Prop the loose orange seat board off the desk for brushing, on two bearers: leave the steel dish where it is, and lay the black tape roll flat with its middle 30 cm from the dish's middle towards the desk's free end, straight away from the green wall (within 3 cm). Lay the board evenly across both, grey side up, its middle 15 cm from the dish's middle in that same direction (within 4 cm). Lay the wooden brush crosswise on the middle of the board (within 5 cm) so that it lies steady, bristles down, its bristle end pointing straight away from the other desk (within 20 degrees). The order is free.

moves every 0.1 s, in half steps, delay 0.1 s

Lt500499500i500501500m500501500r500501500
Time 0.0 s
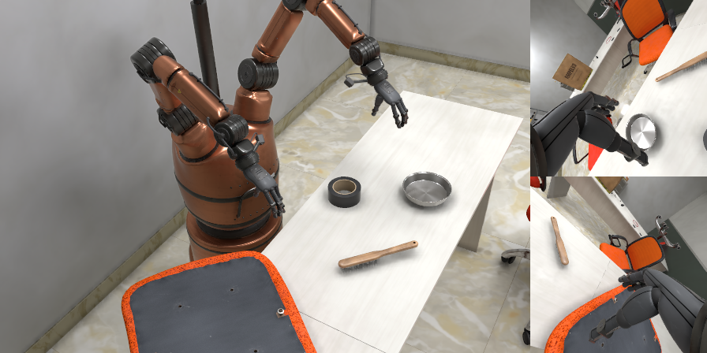C538 R487740527500600500567500426081t513490603i518589604m503590605r489590602e417662591 L580733608501600500433500574081t513510603i518411604m503411605r489410602e521661686

R496500499500502498500 L496504501t500489501i500512501m500512500r500512500
R492500498503504496500 L491512502498504500500t500488501i500514501r500512500
R482498498507508495500 L482524507498508500500t500486500i500513500m500512500r500511500
R472498496512514492500 L473538511498510500500t500488500i500511500m500512500r500512500
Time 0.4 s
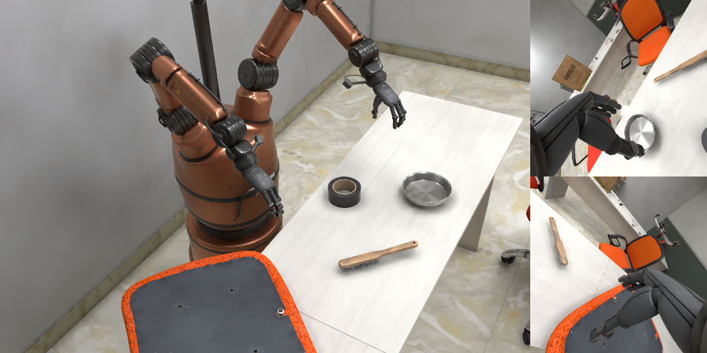C538 R486740527502600503565501424081t513490603i518589604m503590605r489590602e415662591 L578736608501600499435501576062t513498604i518425605m503423605r489422602e521661687

R460500494515518489500 L463554513496514497500t500498500i500501500m500501500r500508500
R455500493517520487500 L454568515495518497500t500487500i500508500m500505500r500507500
R451500492519524486500 L449574518495522497500t500495500i500504500m500505500
R451500492519524486500 L449576520495522497500t501486498i500508499m500505499
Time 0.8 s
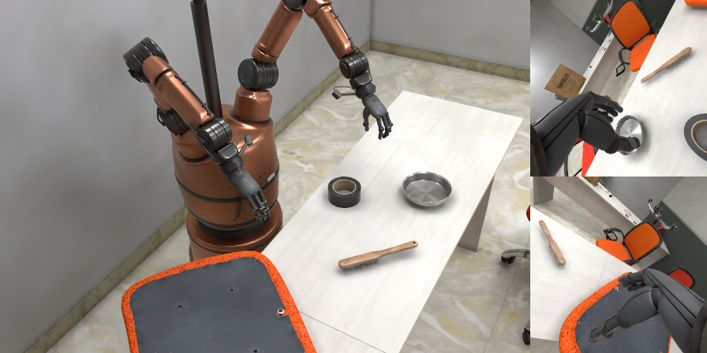C538 R475740525515598516550506414081t513490603i518589604m503590605r489590602e410662593 L567752612503600495448506585041t513486605i518434605m503431605r490432602e521661688

R451500492519524486500 L449578518494520499500t500501500i500500499m500503500r500501500
R451500492520524484500 L448578516494520499500i500499500
R451500492520524484500 L449578518495522497500
R453500492519522488500 L447576518495522497500
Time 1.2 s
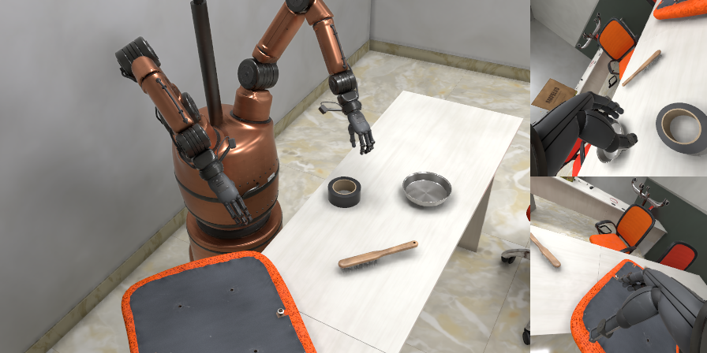C538 R466740524528593525537514408081t513490603i518589604m503590605r489590602e405662594 L557767615503600491460510591041t513487605i518434605m503433605r490433602e525663685

R458500496517520489500 L450574516495520497500
R466500495512516490500 L454570515494520499500t500501500
R478502498509510494500 L460562514494518499500
R492500498 L467550514496514499500
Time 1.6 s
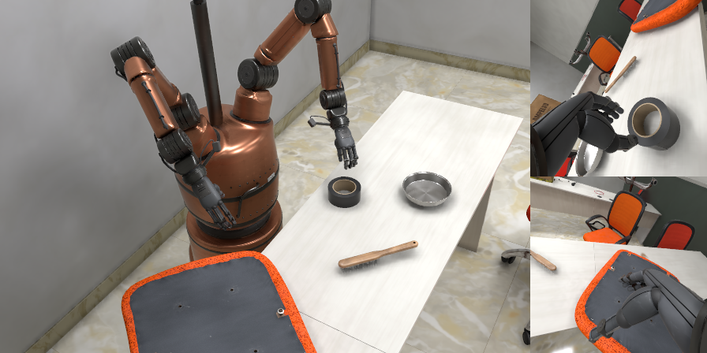C538 R459740523538587530526521406081t513490603i518589604m503590605r489590602e402662595 L547783618503599486475515596042t513488605i518434605m503433605r490433602e532670677

L480530508498508500500
L491512502
hold
hold
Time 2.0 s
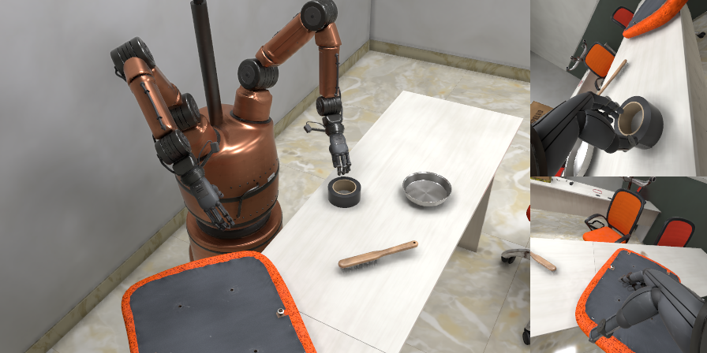C538 R459740523538587530526521406081t513490603i518589604m503590605r489590602e402662595 L544787619503599485478516596042t513488605i518434605m503433605r490433602e535673674

L500500500
L500508502
L500518502
L500530502
L499540504
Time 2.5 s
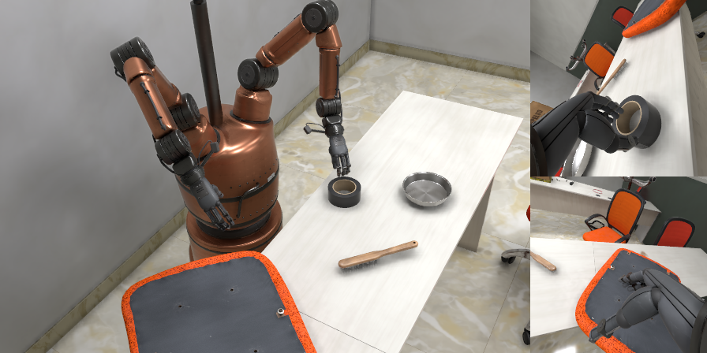C538 R459740523538587530526521406081t513490603i518589604m503590605r489590602e402662595 L544790620503599485478516596042t513488605i518434605m503433605r490433602e537676672

L497546504
L498546502
L500540500
L500530500500500498500
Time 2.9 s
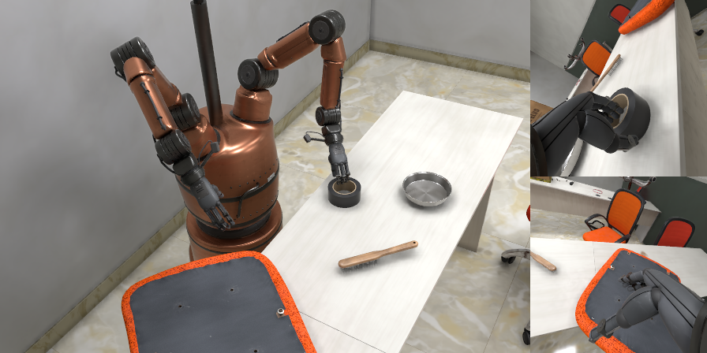C538 R459740523538587530526521406081t513490603i518589604m503590605r489590602e402662595 L544800620503599485478516596042t513488605i518434605m503433605r490433602e542684666

L500516500
hold
L500500502
Lt500495500i500505500m500505500r500505500
hold
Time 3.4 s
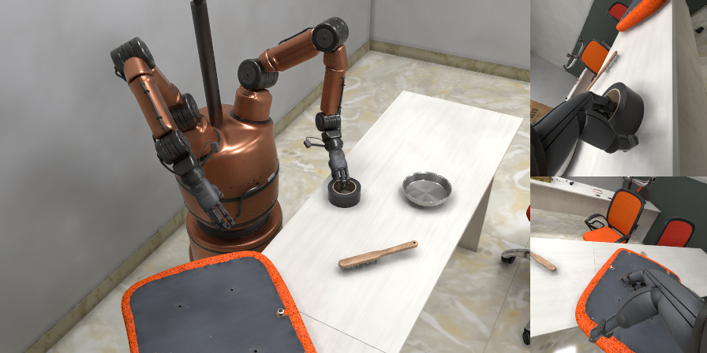C538 R459740523538587530526521406081t513490603i518589604m503590605r489590602e402662595 L544803620504599485478516596042t513488605i518434605m503433605r490433602e543686664

Lt500495500i500505500m500505500r500505500
Lt500496500i500505500m500505500r500505500
Lt500496500i500505500m500505500r500505500
Lt500496500i500505500m500505500r500505500
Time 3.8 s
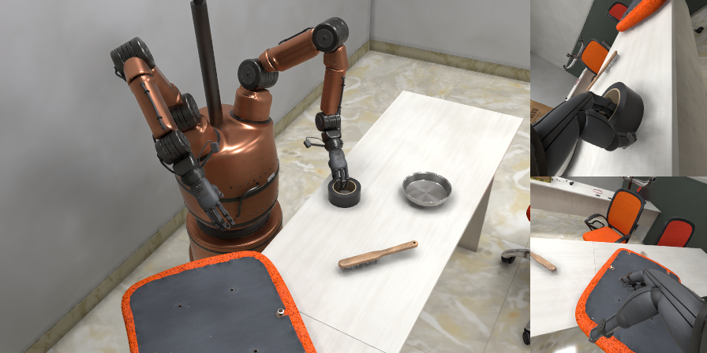C538 R459740523538587530526521406081t513490603i518589604m503590605r489590602e402662595 L544803620504599485478516596029t513482605i518441605m504440605r490440602e543686664

Lt500495500i500505500m500505500r500506500
Lt500495500i500505500m500505500r500506500
Lt500495500i500505500m500506500r500506500
Lt500495500i500505500m500506500
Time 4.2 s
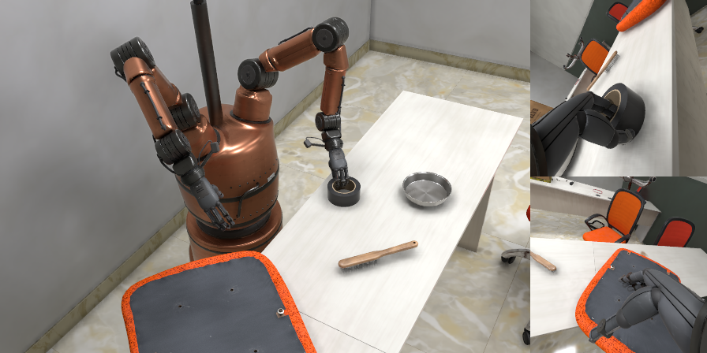C538 R459740523538587530526521406081t513490603i518589604m503590605r489590602e402662595 L544803620504599485478516596018t513477605i518447605m504447606r490446603e543686664

L500500500t500500499i500501500m500506500r500500499
Lt500500499i500500499m500506499
Lt500490498i500506499m500502499r500502499
Lt502474492i499513496m500505497
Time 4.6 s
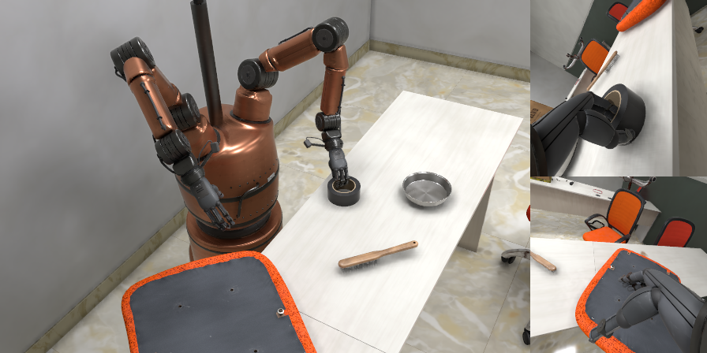C538 R459740523538587530526521406081t513490603i518589604m503590605r489590602e402662595 L544803620504599485478515596015t513477605i518449605m503452606r489447602e543686664

Lt504463483i499520492m500508495r500504499
Lt505461479i499522489m501511494r501506498
L500498500t504463480i500523489m501513494
L500488500
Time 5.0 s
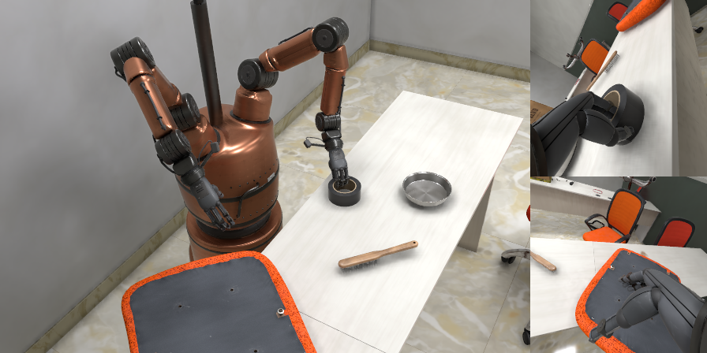C538 R459740523538587530526521406081t513490603i518589604m503590605r489590602e402662595 L544803620504599485478515596011t515473604i517449606m504451605r490448602e543686664

L500474500
L498452500
L498436500
L500436500
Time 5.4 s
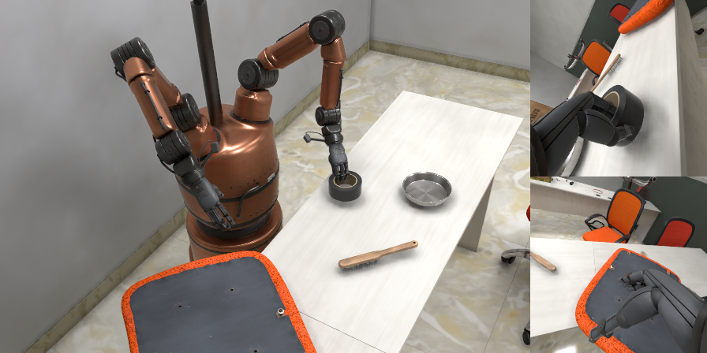C538 R459740523538587530526521406081t513490603i518589604m503590605r489590602e402662595 L544793620504599485479515596011t515473604i516449606m503452606r490449602e538678670

L500448500
L500470500t501464480i500524488
hold
hold
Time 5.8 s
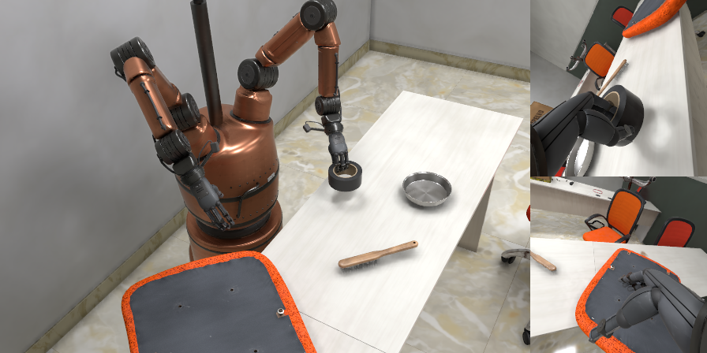C538 R459740523538587530526521406081t513490603i518589604m503590605r489590602e402662595 L544786620504599485478515596011t515474605i517449606m503452606r490449602e534672675

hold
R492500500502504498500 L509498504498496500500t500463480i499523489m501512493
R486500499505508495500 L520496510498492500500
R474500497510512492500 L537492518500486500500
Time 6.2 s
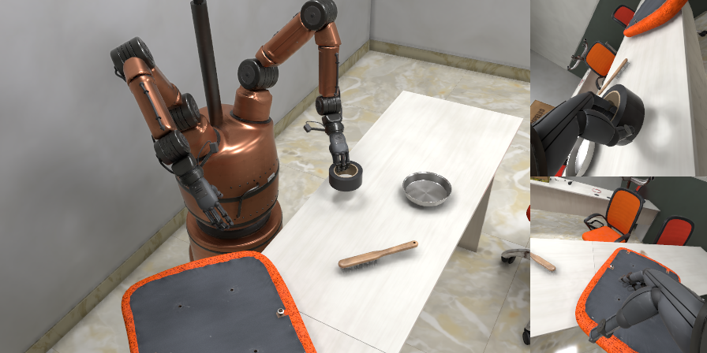C538 R457740523540586531524523406081t513490603i518589604m503590605r489590602e402662595 L546786621504599485476516596011t515474605i516449606m503452605r490449602e535672676

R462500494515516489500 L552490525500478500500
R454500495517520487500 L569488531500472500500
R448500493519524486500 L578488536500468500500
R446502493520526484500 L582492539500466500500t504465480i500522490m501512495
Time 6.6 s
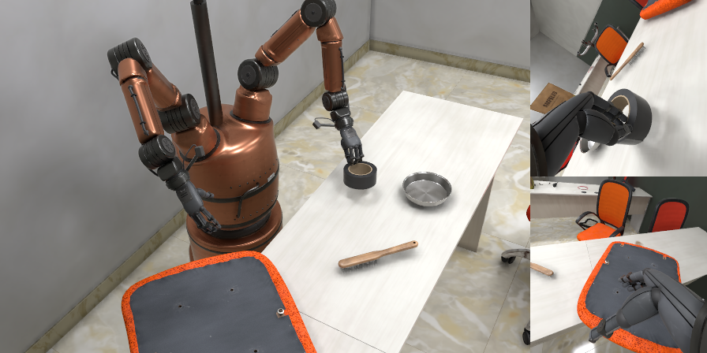C538 R448740522553577534512533406081t513490603i518589604m503590605r489590602e399662595 L561784628507599486457516589000t512459600i517456603m504458602r490452600e535671681

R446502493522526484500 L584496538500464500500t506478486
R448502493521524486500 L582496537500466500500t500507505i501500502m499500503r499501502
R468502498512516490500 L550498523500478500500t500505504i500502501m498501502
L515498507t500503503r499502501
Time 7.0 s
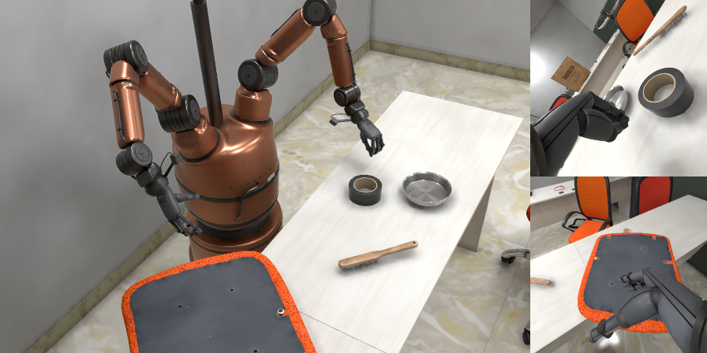C538 R439740520567566534501545411081t513490603i518589604m503590605r489590602e397663595 L576783635509599488438515577000t513463603i518455606m504458605r490453602e536672683

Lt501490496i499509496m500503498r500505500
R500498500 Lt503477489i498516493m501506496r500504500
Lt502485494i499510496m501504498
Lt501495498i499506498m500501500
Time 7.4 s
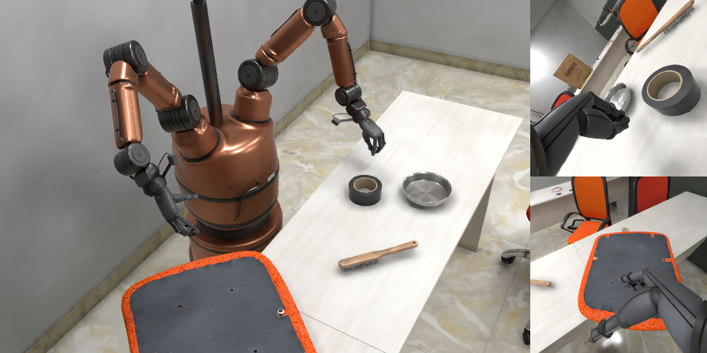C538 R439740520567566534501545411081t513490603i518589604m503590605r489590602e397663595 L576783635510599488437515576000t512460603i519457605m504459604r489458602e536672683

R500500500 L496500497t501501499i499501499m499497500r500497501
L491502492500502500500t500514501i500490501m499491501r500489501
L483504484500506500500t500524501i500480501m500481501r500480501
L472506476500510500500t500525501i500482500m500479501r500479500
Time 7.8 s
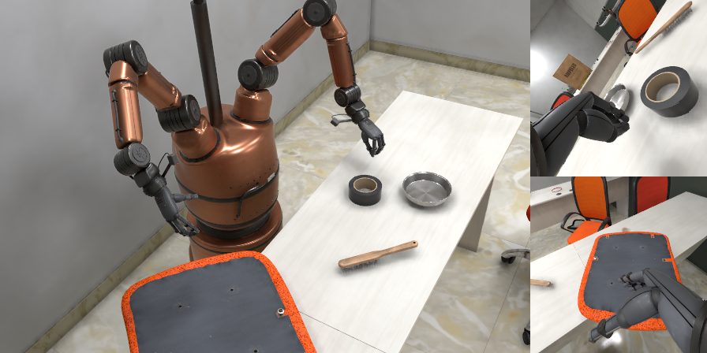C538 R439740520567566534501545411081t513490603i518589604m503590605r489590602e397663595 L574784633509599488439516578012t512472604i519447606m503449606r489447603e536672682

L464508468500512500500i499486499m500484500r500486499
L459508463500514500500t500507500
L457508461500516500500
L457508463500516500500
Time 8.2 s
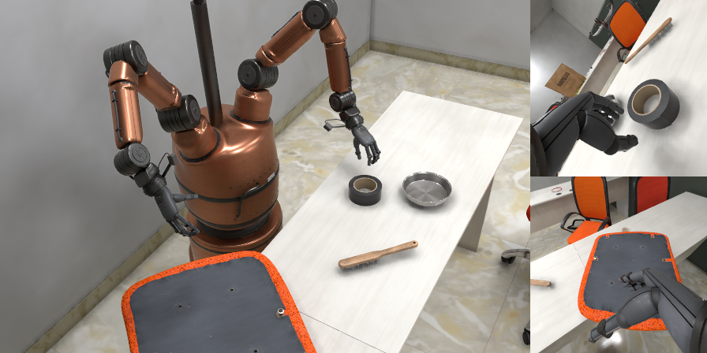C538 R439740520567566534501545411081t513490603i518589604m503590605r489590602e397663595 L566786625508599487448515584042t512488604i518434606m503434606r489433602e536673677

L462508468500512500500
L469506473500510500500
L483502482
L495500495500502500500
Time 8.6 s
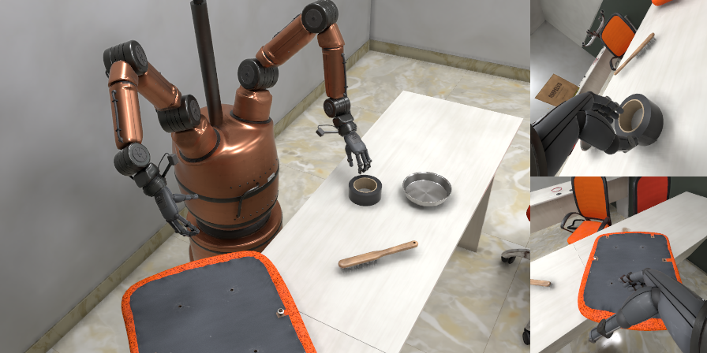C538 R439740520567566534501545411081t513490603i518589604m503590605r489590602e397663595 L559787619507599486454515587043t512488604i518433606m503433606r489433602e535674672

hold
hold
L498508500
L498518500
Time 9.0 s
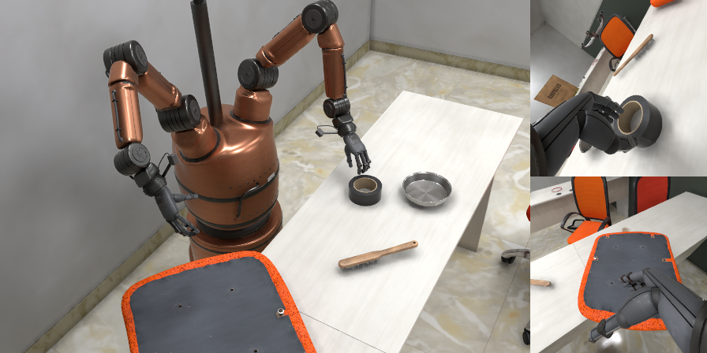C538 R439740520567566534501545411081t513490603i518589604m503590605r489590602e397663595 L559788619507599486454515588043t512488604i518433606m503433606r489433602e536674672

L500530502
L500540502
L498546502
L498544502
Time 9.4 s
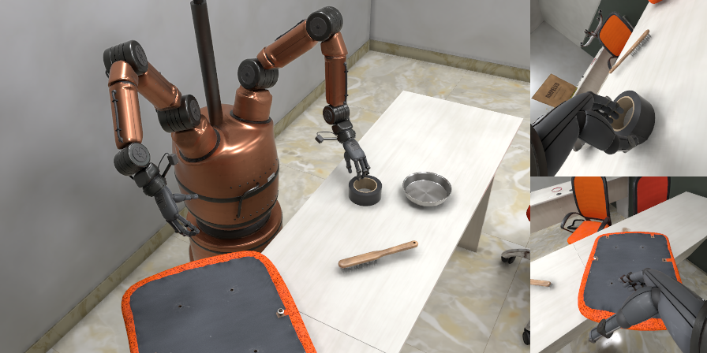C538 R439740520567566534501545411081t513490603i518589604m503590605r489590602e397663595 L559796619507599486454515588043t512488604i518433606m503433606r489433602e540681667

L500538500
L502530500
L500516500
hold
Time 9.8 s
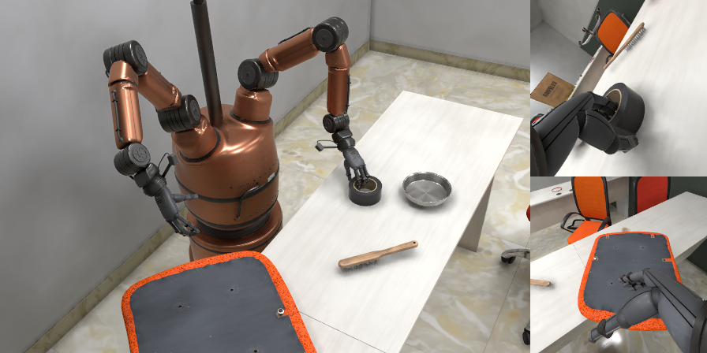C538 R439740520567566534501545411081t513490603i518589604m503590605r489590602e397663595 L559803619507599486454515588043t512488604i518433606m503433606r489433602e543687664

hold
Lt500494500i500505500m500506500r500505500
hold
Li500506500m500506500r500505500
Lt500496500i500506500m500506500r500505500
